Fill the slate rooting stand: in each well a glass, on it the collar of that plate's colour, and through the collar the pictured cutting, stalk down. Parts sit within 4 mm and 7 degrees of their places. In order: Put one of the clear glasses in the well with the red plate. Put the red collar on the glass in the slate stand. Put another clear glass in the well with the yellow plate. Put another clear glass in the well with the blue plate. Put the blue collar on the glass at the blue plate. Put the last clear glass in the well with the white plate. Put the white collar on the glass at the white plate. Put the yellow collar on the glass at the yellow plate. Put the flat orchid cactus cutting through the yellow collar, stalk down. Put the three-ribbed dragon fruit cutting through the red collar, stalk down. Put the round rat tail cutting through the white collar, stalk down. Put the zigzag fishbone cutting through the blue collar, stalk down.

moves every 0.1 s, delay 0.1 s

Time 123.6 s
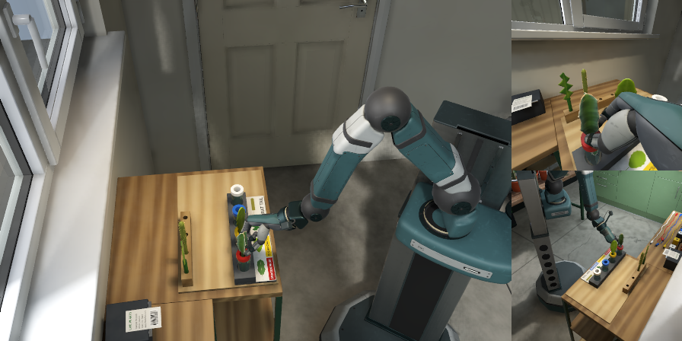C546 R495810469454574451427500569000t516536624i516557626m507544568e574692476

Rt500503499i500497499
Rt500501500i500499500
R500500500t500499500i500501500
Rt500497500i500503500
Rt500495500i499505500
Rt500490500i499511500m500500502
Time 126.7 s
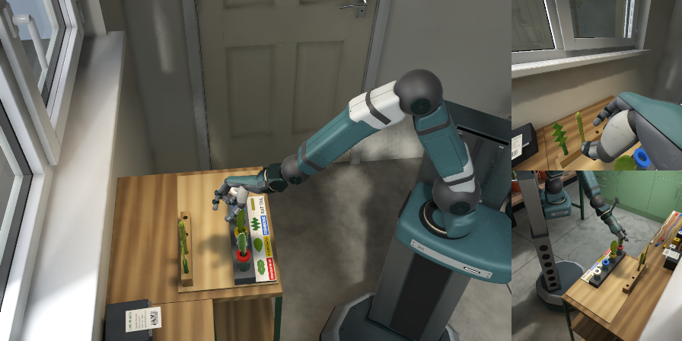C546 R480782479449572453432500574020t515522624i515572625m506543574e588682479

R457515514500502501500
R462517511
R473517505
R484514500
R494508499
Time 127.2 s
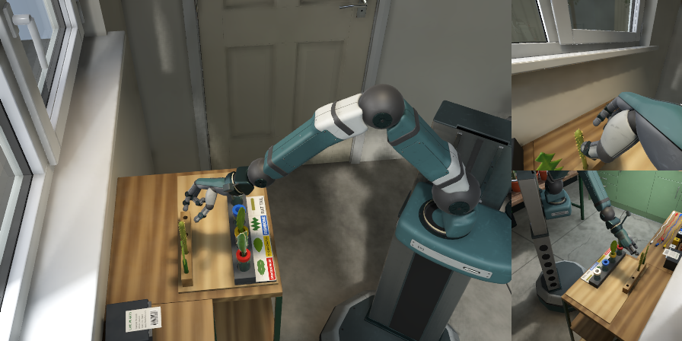C546 R458790484448572454434500575020t515522624i515572625m506543574e571694481

R499503500
hold
R500500500500500500500
R500501499t500505500i500496500
R497506497
R494512495500499500500
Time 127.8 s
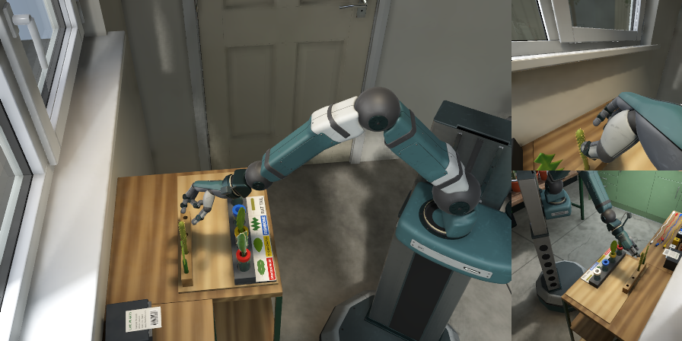C546 R457791484448572454434500575020t515523624i515571625m506543574e569696481

R491516493t500501500i499500500
R491517492500499500500t500504499i500496499m500500499
R492514492500499501500t500501500i500498500m500500501
R494511494500499500500t500502500m500501500
R497506497t500505499i501495499m500500497
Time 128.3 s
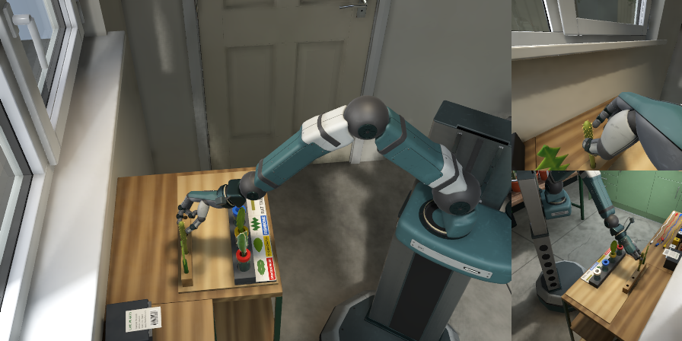C546 R453799480449572453432500574011t516528624i515566625m506543574e563702480

R499502499t500501500i500499500m500501500
Rt500504499i500496499m500500499
Rt499496501i499502501m500500502
hold
Rt499500501i499500501
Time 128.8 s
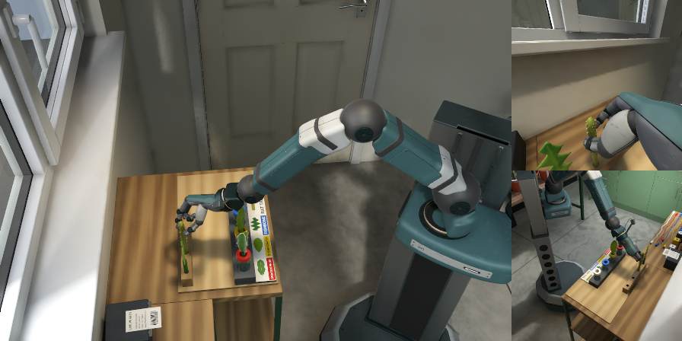C546 R452801479449572453432500573009t515530624i516565625m506544573e562703480

Rt500505500i500496500
Ri500495500
Rt500505500i500495500
Rt500504500i501495500
Rt500501499i500498499
